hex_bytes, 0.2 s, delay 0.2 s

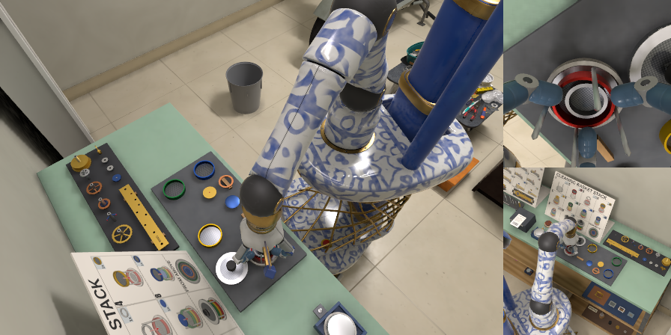R 3 708 257, -1 100 0, -93 0 36, 47, tips 0 -32 133, 27 16 132, -27 16 132. Camera 737, -2 83 56, 100 3 0

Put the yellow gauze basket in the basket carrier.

7F87F96A8800800800AAF800800800800800800800800800
